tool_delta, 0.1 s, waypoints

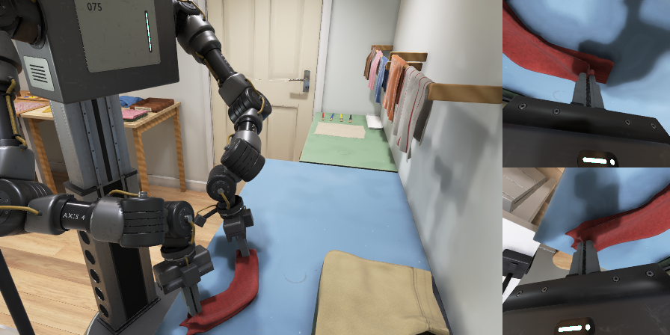R -121 565 499, 19 97 -18, 81 -5 59, 2. L -14 565 687, 26 96 -3, -3 4 100, 3. Base. Camera 1410, 0 42 91, 100 0 0

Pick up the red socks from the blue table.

R502498514500500500499 L504503514500501500500 B500500500
